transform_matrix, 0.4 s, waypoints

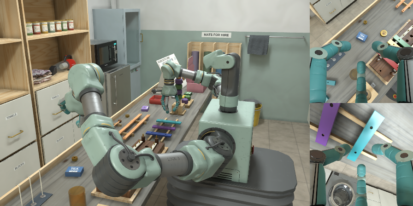R 403 -536 98, 0 1 -100, 1 -100 -1, 44, tips 0 -30 147, 26 15 146, -25 15 147. L 492 248 326, 53 -53 -67, -38 -85 37, 43, tips 0 30 147, 26 -15 146, -25 -15 147. Base. Camera -67 1060 665, 31 -90 -30, -94 -33 -1
right matrix: 1.000 0.013 -0.004 0.403 0.013 -1.000 0.012 -0.536 -0.004 -0.012 -1.000 0.098; gripper: 0.044; thumb: 0.000 -0.030 0.147; index: 0.026 0.015 0.146; middle: -0.025 0.015 0.147
left matrix: 0.762 -0.377 0.527 0.492 -0.054 -0.848 -0.528 0.248 0.646 0.373 -0.666 0.326; gripper: 0.043; thumb: 0.000 0.030 0.147; index: 0.026 -0.015 0.146; middle: -0.025 -0.015 0.147
base: 0.000 0.000 0.000

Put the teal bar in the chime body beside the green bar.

right matrix: 1.000 0.014 -0.003 0.404 0.014 -1.000 0.005 -0.550 -0.003 -0.005 -1.000 0.054
left matrix: 0.762 -0.377 0.527 0.492 -0.053 -0.847 -0.528 0.248 0.646 0.374 -0.666 0.326; gripper: 0.044; index: 0.025 -0.015 0.147; middle: -0.026 -0.015 0.147
